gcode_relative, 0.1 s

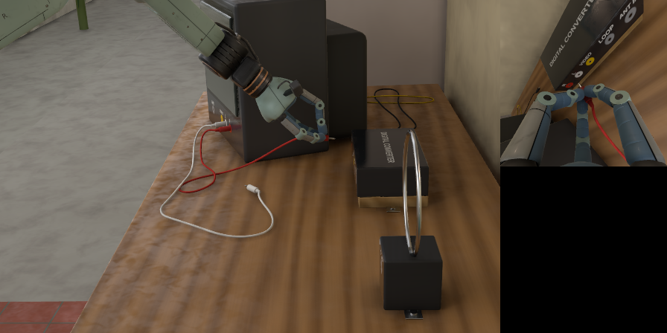R 607 421 97, 72 6 -69, -68 -15 -72, 4, tips 0 -7 143, 11 3 145, -12 4 145. Base. Camera 589 -998 569, -8 93 -35, 100 7 -6

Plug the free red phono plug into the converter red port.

G91 G1 X0.4 Y-18.3 Z4.2 A-0.2 B1.8 C2.2 S0.0
